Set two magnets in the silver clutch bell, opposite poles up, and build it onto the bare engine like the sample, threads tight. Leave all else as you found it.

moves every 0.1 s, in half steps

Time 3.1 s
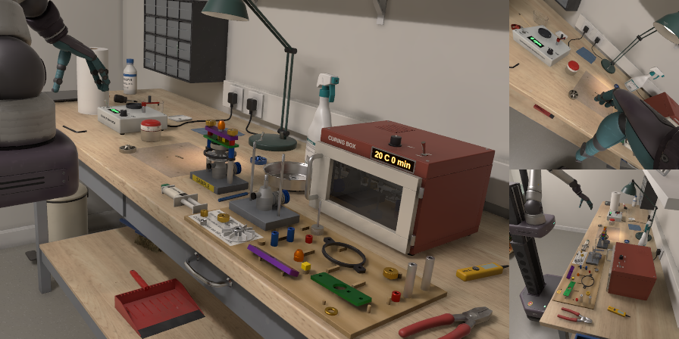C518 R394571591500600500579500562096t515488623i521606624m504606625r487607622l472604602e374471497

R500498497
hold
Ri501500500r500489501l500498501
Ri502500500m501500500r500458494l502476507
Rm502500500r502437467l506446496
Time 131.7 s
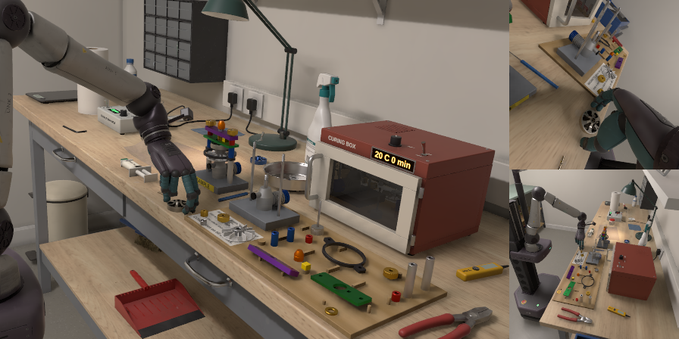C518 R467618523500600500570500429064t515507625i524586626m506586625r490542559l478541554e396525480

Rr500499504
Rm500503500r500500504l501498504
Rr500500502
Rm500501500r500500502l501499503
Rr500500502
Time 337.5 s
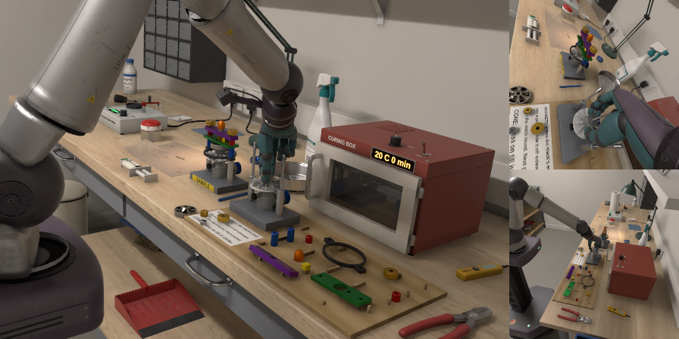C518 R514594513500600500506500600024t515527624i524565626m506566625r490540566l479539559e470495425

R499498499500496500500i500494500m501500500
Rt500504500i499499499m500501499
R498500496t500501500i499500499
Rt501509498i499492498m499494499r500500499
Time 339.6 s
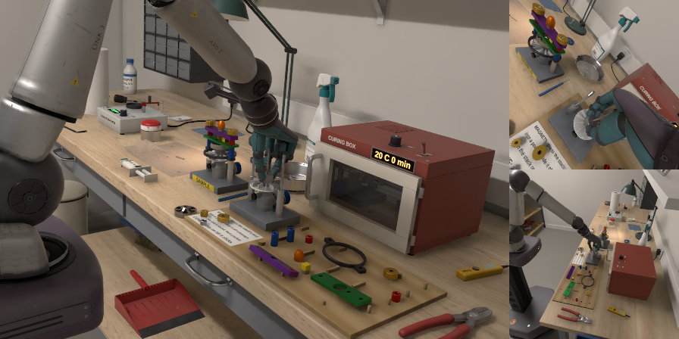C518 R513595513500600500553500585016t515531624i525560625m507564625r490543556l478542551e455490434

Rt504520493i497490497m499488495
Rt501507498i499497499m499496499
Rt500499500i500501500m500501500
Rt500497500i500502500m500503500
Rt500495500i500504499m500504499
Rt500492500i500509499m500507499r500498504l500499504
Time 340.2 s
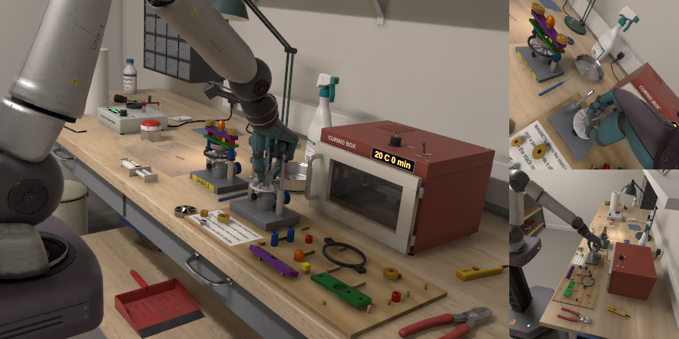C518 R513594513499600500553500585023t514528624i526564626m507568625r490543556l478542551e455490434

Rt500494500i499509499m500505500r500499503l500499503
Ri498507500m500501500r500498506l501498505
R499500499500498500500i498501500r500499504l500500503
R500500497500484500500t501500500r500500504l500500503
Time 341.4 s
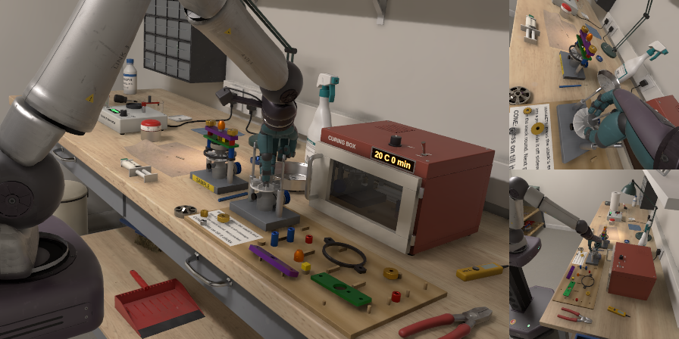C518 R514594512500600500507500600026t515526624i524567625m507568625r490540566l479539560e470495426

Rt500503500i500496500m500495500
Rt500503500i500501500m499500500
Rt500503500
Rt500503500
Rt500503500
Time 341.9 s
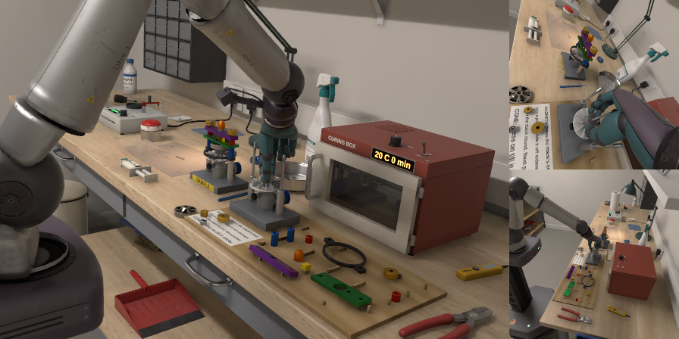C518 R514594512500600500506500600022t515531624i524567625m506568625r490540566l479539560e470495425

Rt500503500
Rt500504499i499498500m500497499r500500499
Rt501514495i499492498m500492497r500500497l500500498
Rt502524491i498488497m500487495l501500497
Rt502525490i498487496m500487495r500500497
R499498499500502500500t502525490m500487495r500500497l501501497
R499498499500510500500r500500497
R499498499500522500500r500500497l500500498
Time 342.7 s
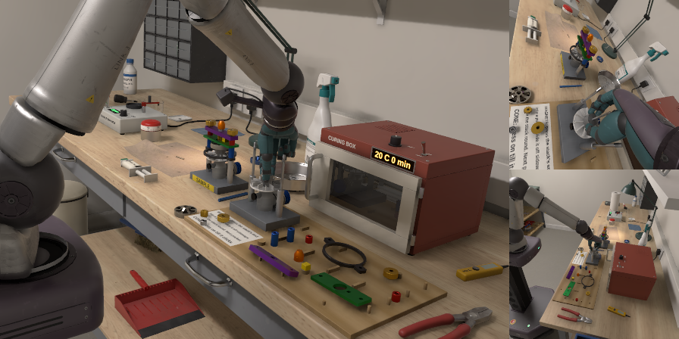C518 R514595512500600500507500600017t516533624i524565625m506565625r490540561l479540555e470495426

R499498499500536500500r500500497l500500498
R499498499500546500500
R499498499500552500500r500501497l500501498
R500498497500554500500
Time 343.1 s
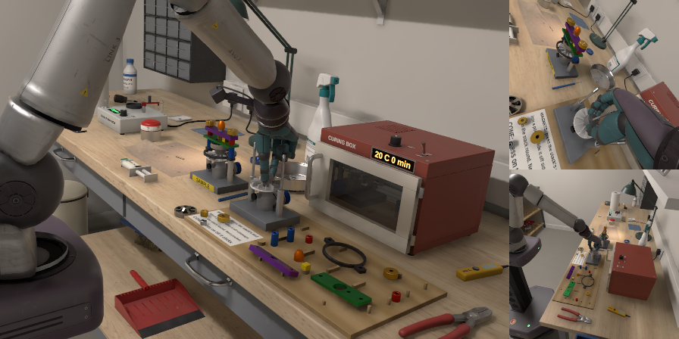C518 R513595512499600500529500596017t513533624i524564625m506565625r490540558l479540553e464493428

R500498497500550500500
R501498499500542497500t506525490r500501499l500501499
R501498499500528497500
hold
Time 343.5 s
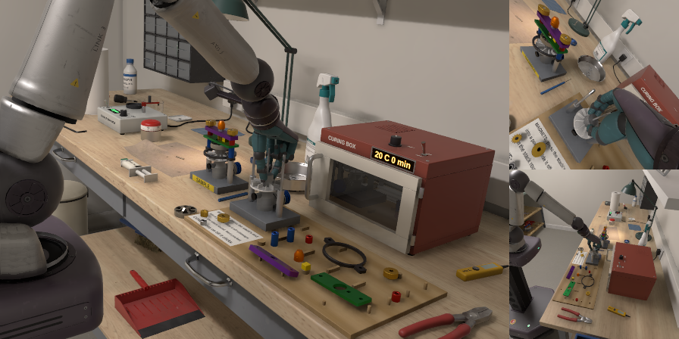C518 R513595513500600500551500586017t513533624i524564625m506565625r490541557l478541551e456490433

R501498496500508500500t507525490r499502499l500501499
hold
hold
hold
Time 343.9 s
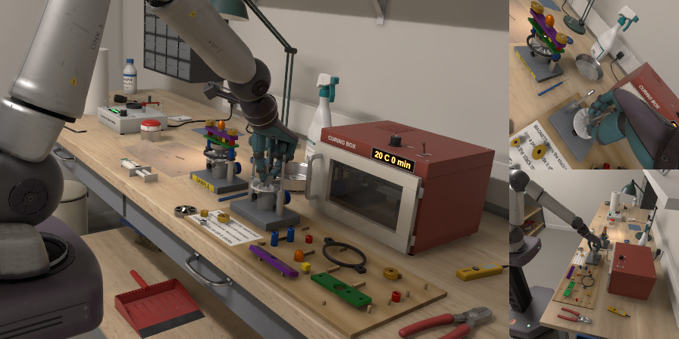C518 R513595513500600500553500585017t513533624i524564625m506565625r490543556l478542551e454490434

Rt508526490
hold
hold
hold
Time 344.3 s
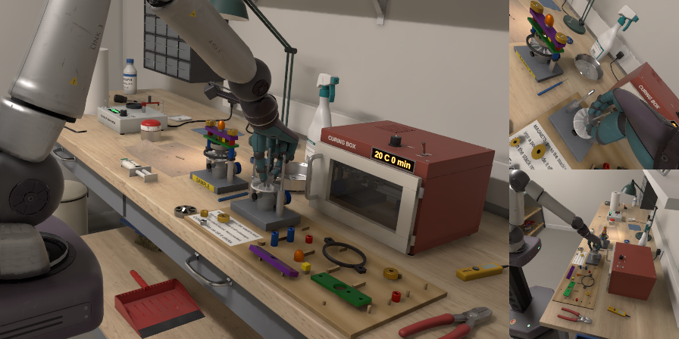C518 R514595512500600500553500585017t514533624i524564625m506566625r490543556l478542551e454490434

Rt506519493i499492498m499490497
Rt502507498i500497499m500496499
Rt500499500i500501500m500501500
Rt500497500i499503500m500503500
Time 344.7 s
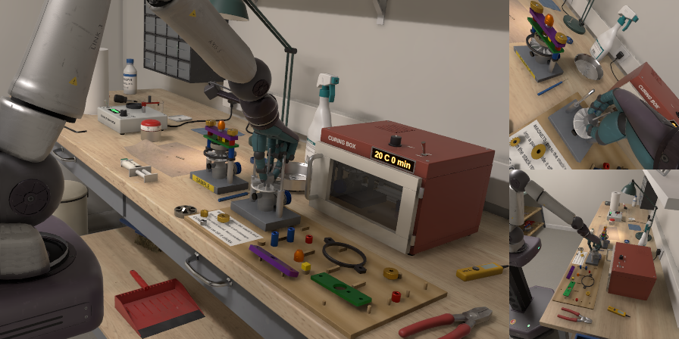C518 R514595512500600500553500585019t514532624i525565625m506567625r490543556l478542551e454490434

Rt500495500i499505500m500505500
Rt501491500i500507500m500506500r500498504l501498503
Rt501493500i500504500m500503500r500499504l501497505
Ri500500501m500499500r500498507l501498506
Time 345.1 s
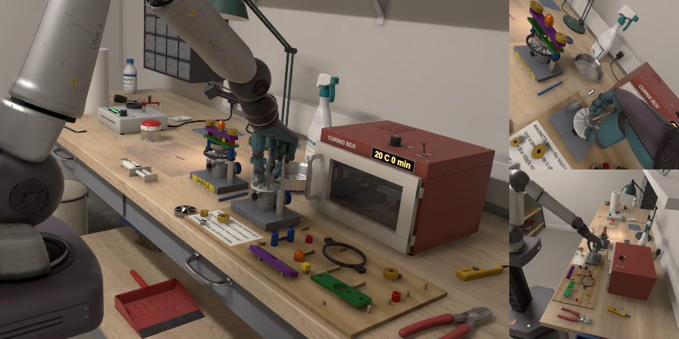C518 R514595512500600500554500584033t514524624i524572625m506573625r490541559l478540553e454490434

R500498497500496500500m500498500r500500504
R500498497500484500500i500499500r500501503l500500504
R501498499500468500500r500500502l500500502
R503500497500450500500l500500502
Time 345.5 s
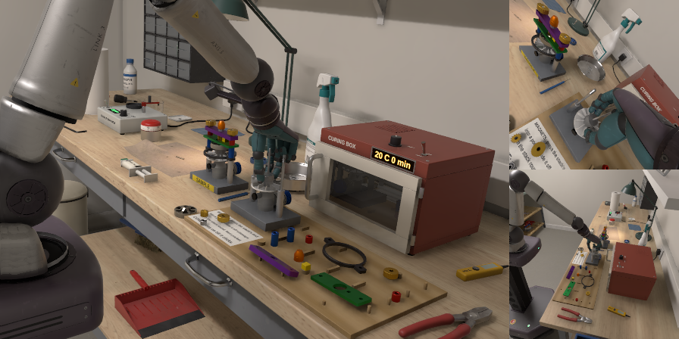C518 R514595512500600500547500588033t514523624i524570625m506571625r490541564l478539559e457491433

R503498497501436501500r500499501
R503496497503434500500r500499501
R501494499503442500500t501503500i500496500m500495500r500499501
R500496497503460500500r500500501
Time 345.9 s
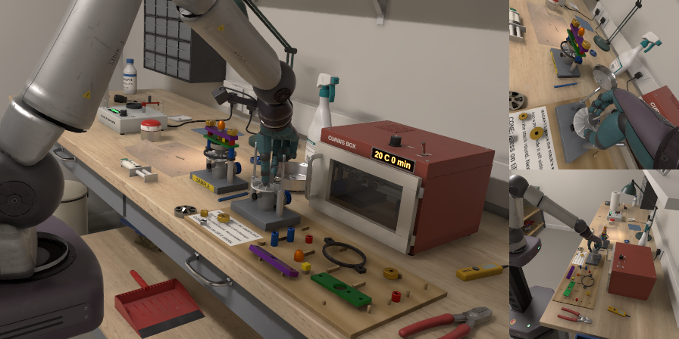C518 R514595512500600500516500599031t515524624i524570625m506569625r490540565l478539560e468494426

Rt500503501i500495500m500495500
Rt500503501i500495500m500495500
R499498499t500504500i500495500m500500499
Rt500505500i499500500m500501500
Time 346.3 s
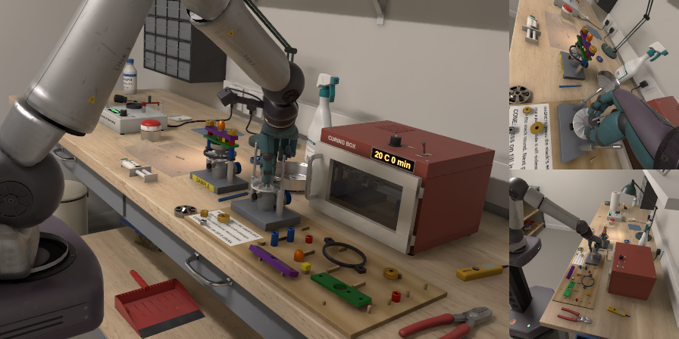C518 R514594512500600500506500600022t515528625i524564626m506566626r490540566l478539560e471495425

Rt500505500i500501500
Rt500505500
Rt501508497i499493498m500495498r500500499l501500499
Rt502518493i498487496m500489496r500500497l501500497
R499500499500502500500t503526489i498483495m499486494
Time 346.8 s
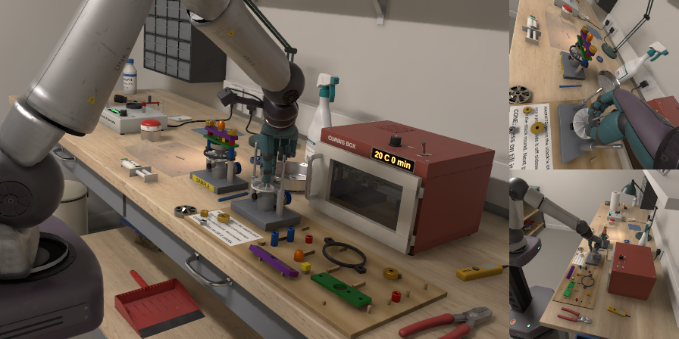C518 R514595512500600500506500600017t515532624i524563625m506565625r490540564l479539558e471495425

R500498497500510500500i498485495r500500497l501500497
R500498497500522500500t503526490r500500497
R500498497500536500500l501500498
R499498499500546500500r500500497l500500498
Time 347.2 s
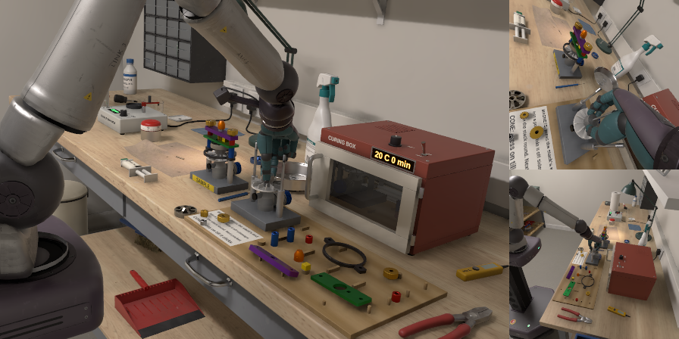C518 R514595512499600500519500598016t513532624i524562625m505565625r490540561l479539555e468494426

R500498497500552500500
R500498497500554500500r500501497l500500498
R500498497499550499500
R500498497499544499500t508526490m500487495r500501498l500501498
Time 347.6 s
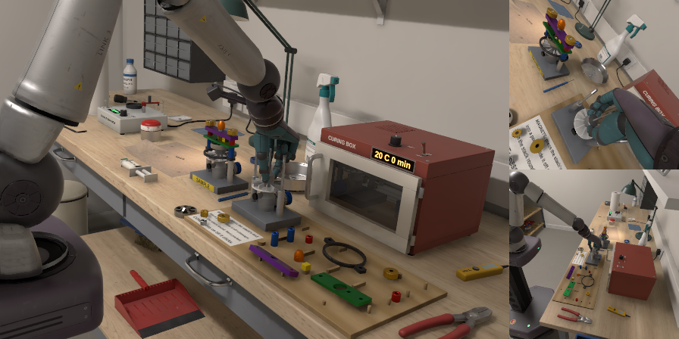C518 R514595513499600500545500589016t511532624i524561625m506565625r490541558l479540553e460491431

R500498497501530499500
Rt510526490r500501499l500501499
hold
hold
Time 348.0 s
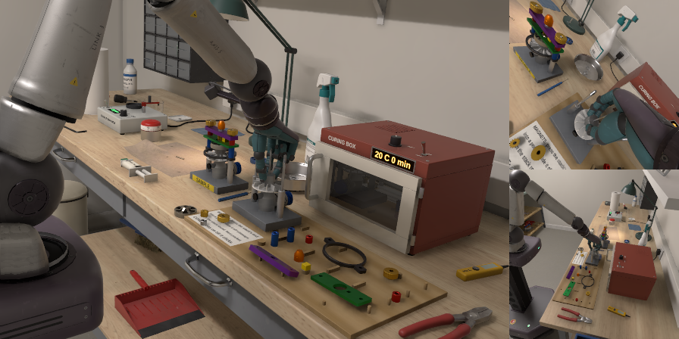C518 R514595513500600501554499584015t516533624i524560625m506566625r490542557l478541552e455490434

Rm499486494r499501499l500501499
hold
hold
Rt502513496i499495499m500492498
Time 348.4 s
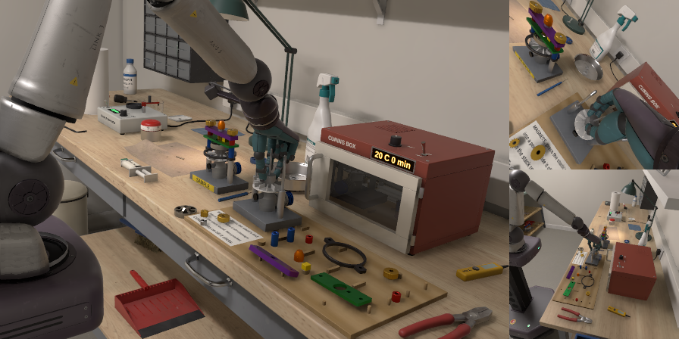C518 R514595513500600501554499584015t516533624i524560624m505566625r490542556l478542551e455490434

Rt499500500i501500500m501500500l500499500
Rt500498500i500502500m500502500r501500500
Rt500496500i500504500m500504500
Rt500492500i500508500m500507500r500499502l501500501
Rt500492500i499509500r500499504l501499503
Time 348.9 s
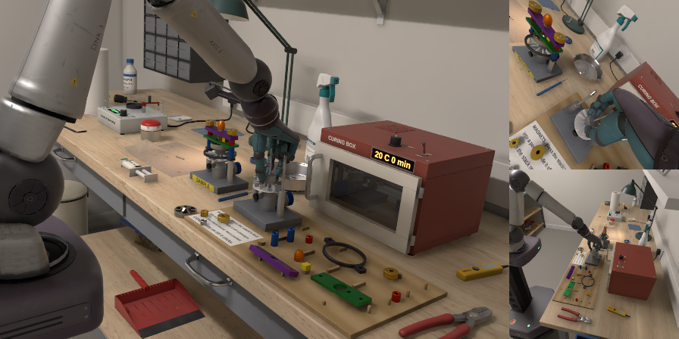C518 R514595512500600501554499584026t516528624i524565625m506571626r490542556l478541551e455490434

Rt500495500i499505500m501500500l501499506
Rr500499506l501499505
R500498497500492500500
R503498494499478501500t499500500r500499505l500500502
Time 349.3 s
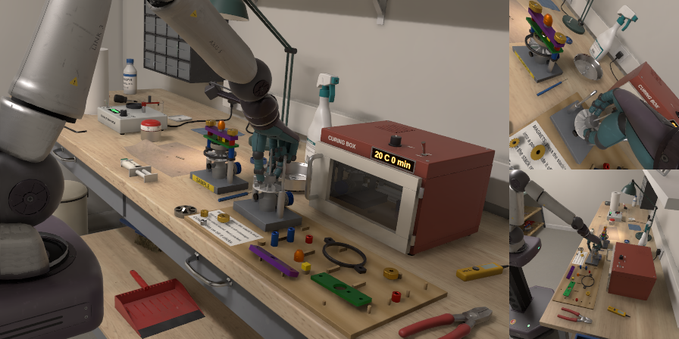C518 R514595513500600500553500585033t516523624i523570625m507571625r490540563l479540557e455490434

R505500494499462501500r500500502l500500502
R505500494500446500500r500500502
R503496497501440499500l500500501
R501496496503442500500
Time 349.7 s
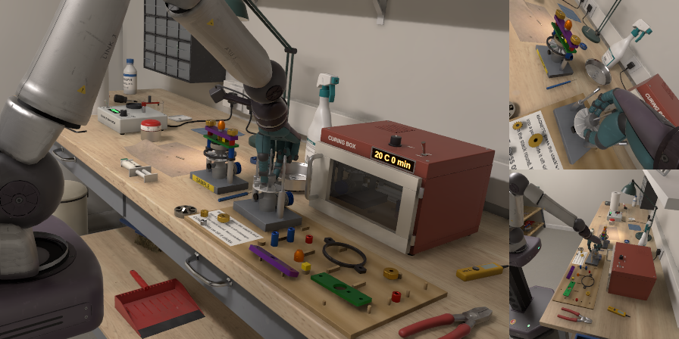C518 R515595512500600499531501595033t515523624i523570625m507571625r490540566l479539559e464493428

R500494497503456500500t500505500i500497500m500495500
hold
R499498499500488500500i500497500m500494499
R499498499500494500500t500504500i500497500m500499499
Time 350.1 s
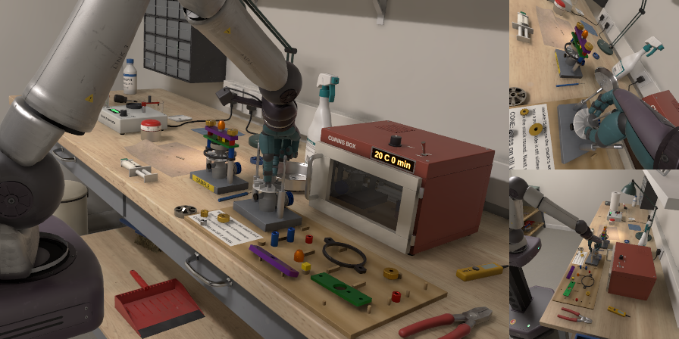C518 R515594512500600500512500599025t515527624i523567625m507567626r490540566l478539559e470495425

Ri500497500
Rt500504500i500497500
Rt500499500i500497500
Ri500496500m500501500
Rt501510497i500497499m500496499r500500499
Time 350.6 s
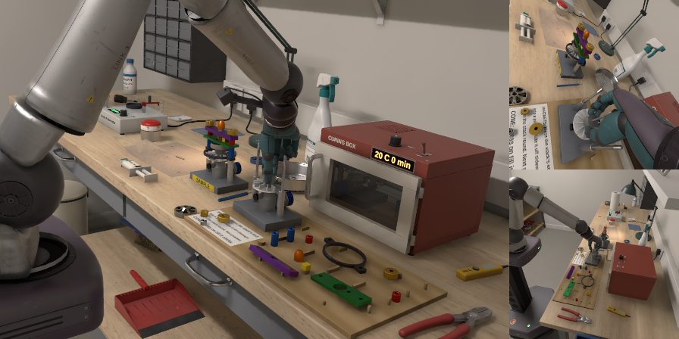C518 R515594512500600500511500599022t515529624i524564625m507567625r490540566l478539559e470495425

Rt502519495i499493498m499492498r500500497l501500498
R500498497500506500500t501513497i499496499m499495499
R499498499500516500500t501514496i499494498m500494498r500500497l501500497
R499498499500530500500t501516495i499492497m500493497r500500497
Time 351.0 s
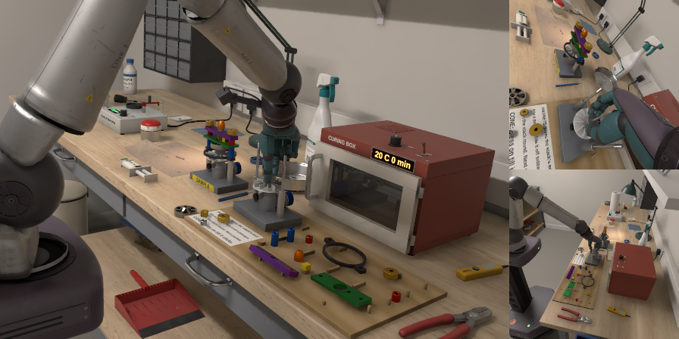C518 R515595512500600500516500599018t515532624i524564625m506566625r490540562l479540556e469495425

R499498499500542500500t501517494i499491497m500492497r500500497l500500498
R499498499500550500500t502518494i498491497m500491497r500500497l500500498
R499498499500554500500r500500497l500501498
R500498497501552499500t505519493i498491497m499490496l500501498
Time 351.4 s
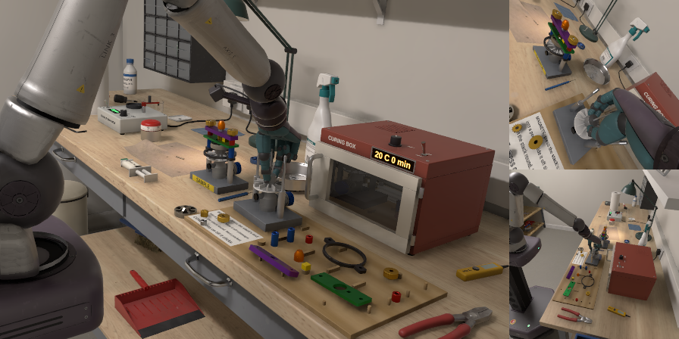C518 R515595512499600500541500591017t511532624i523562624m507566625r491540559l479540554e462492429

R500498497501548499500t507522492i498490497m499488495r499501498l500501498
R500498497501536499500t508525491i498489497m499486495l500501498
Rt509526490i498488496m500485494
Rt510526490r500501499l500501499
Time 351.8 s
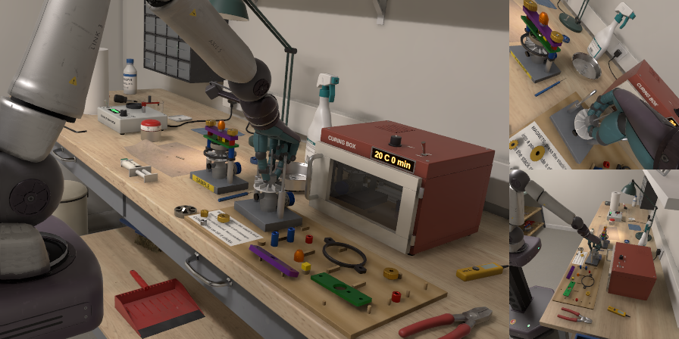C518 R514595512500600500556500583016t510533623i523561625m506566625r490541557l478541552e454490434

R501498496t511526490i498489496m499485494
hold
R500498497500502500500t512526490r500502499
hold
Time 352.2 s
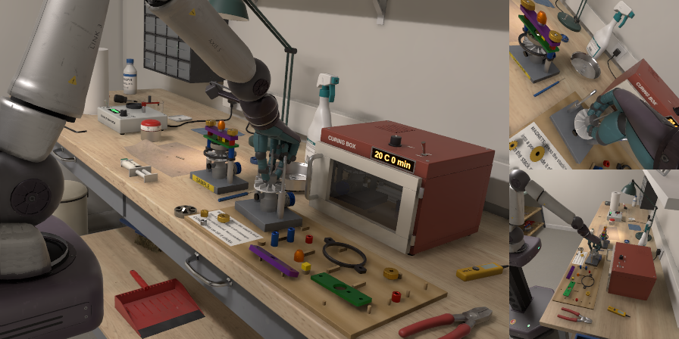C518 R515595512500600500557500582015t515533624i523561624m506566625r490543556l478542551e454490435

hold
Rt503524490m500485493
Rt501512496i499495498m500492497
Rt499500500i500499500m499500500
Rt500498500i500502500m499502500
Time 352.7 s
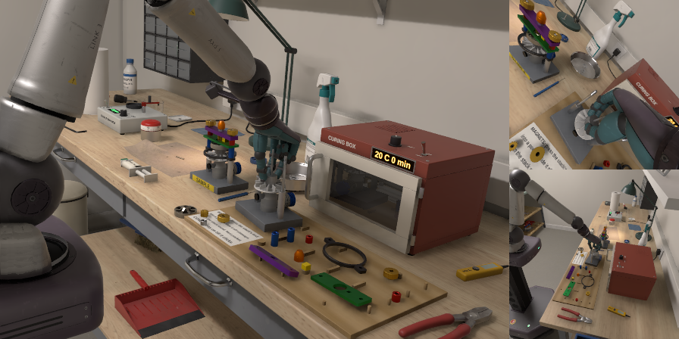C518 R515595512500600500558500582016t517533624i523561624m506567625r490543556l478542551e454490435

Rt500496500i500504500m500504500
Rt500492500i500508500m501506500r500499502l500499501
Rt499492500i500508500r500496504l501498505
Ri500505501m501500500r500499505l500499503
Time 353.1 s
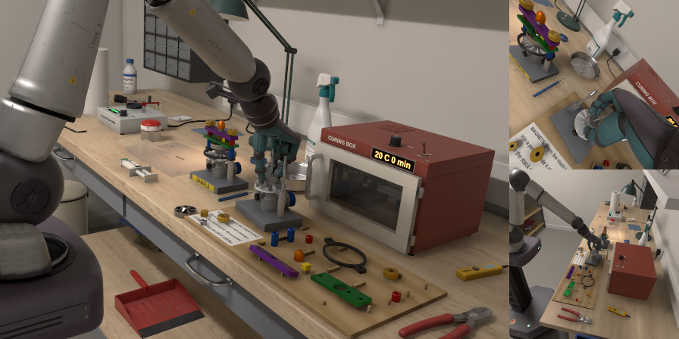C518 R515595512500600500558500581031t517525624i524569625m506573625r490541558l478541553e454490435

Rt499498500m500498500r500499503l501498503
R500500497500492500500t499499500r500500502l501498503
R503500494500480500500r500500502
R503500494500462500500r500500502l500500502
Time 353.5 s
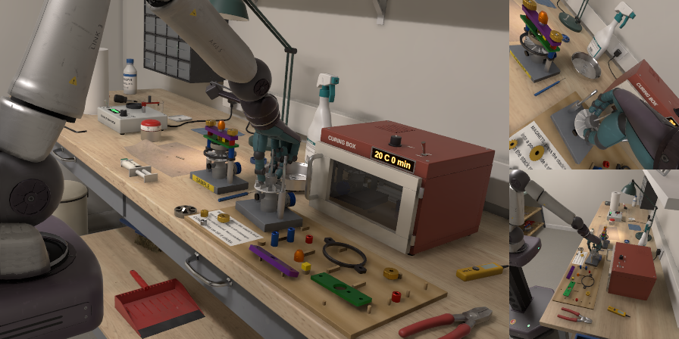C518 R515595512500600500555500584033t516523624i524571626m506571625r490540562l479538557e455490434

R503498494500448500500r500500502l500500502
R501496496500440500500r500500502
R501494499501444501500r500500502e560520466
R501496499503456500500t499504500i500494500m500495500r500500502l500501501
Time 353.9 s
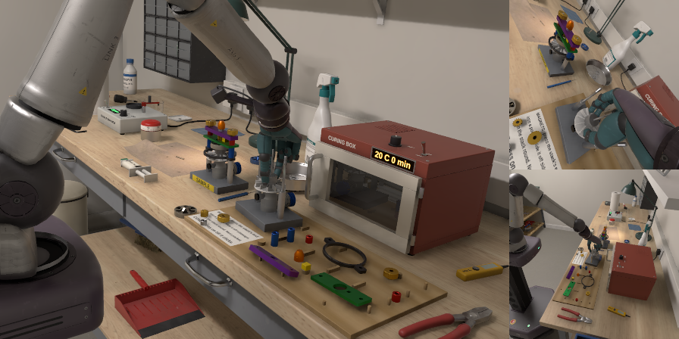C518 R515595512500600499529501596033t516523624i524571626m506571625r490540565l479538559e465493427

R499496499503472500500
Rt500504500i500494500m500495500
Rt500503500i500494500m500495500
Rt500503501i500494500m500500499
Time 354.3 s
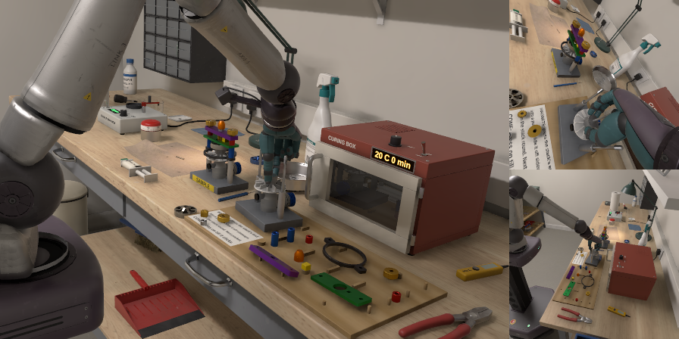C518 R515594512500600500517500599022t515527624i524564626m506566626r490540566l479539560e468494426

R500500497t500503500m500501499
Rt500505500i500500499
Rt500506499i499495499m500497500
Rt501515495i498490497m500492498r500500498l500500498
Rt502523491i498485495m499488496r500500497l501500497
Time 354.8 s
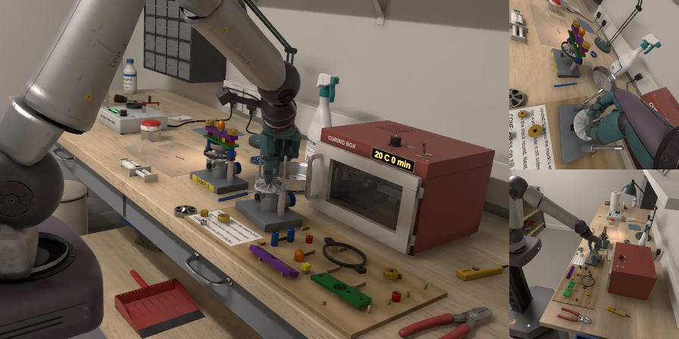C518 R515595512500600500517500599017t515531624i524560626m506565625r490540565l478539558e468494426

R500498497500506500500t502519493i498488495m499491496
R500498497500516500500i498489496m500490496r500500497l501501497
R500498497500530500500t502519494r500500497
R500498497500542500500t502520493r500500497l500500498
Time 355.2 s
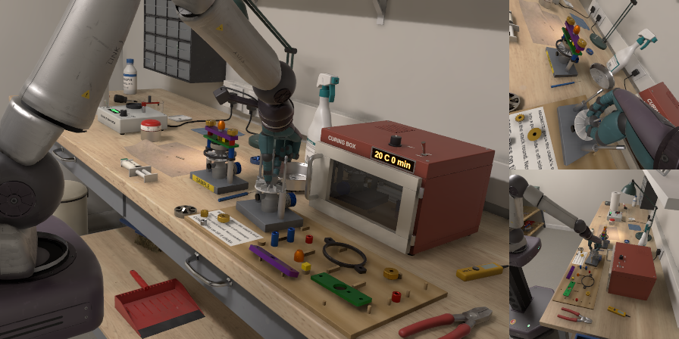C518 R515595512500600500526500597016t514531624i524558625m507565625r490540561l479540555e467494427

R500498497500550500500t503523492i497488496m499488496r500500497l500500498
R500498497500554500500t505526490i497488495m499486494l500500498
R500498497500554500500t507527490i497487496m499485494r500501497l500501498
R500498497500548500500i498488496l500501498
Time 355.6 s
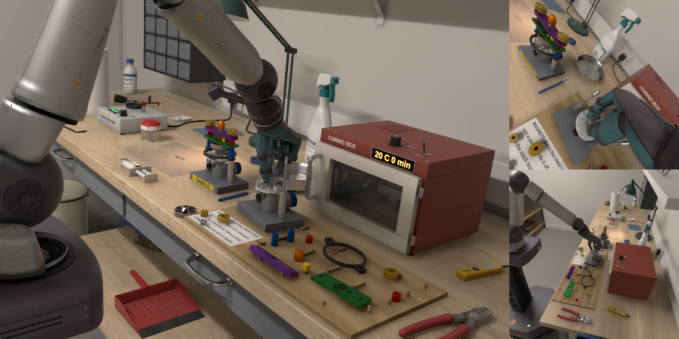C518 R515595512499600500552500585012t515534624i523554624m507566625r491541558l479541552e458491432

R501498496499536499500m498483493
Rt503525490m498481493r499501499l500501499
Rt498519492i498492497m499484494
R501498490500504500500i498490496r499501499
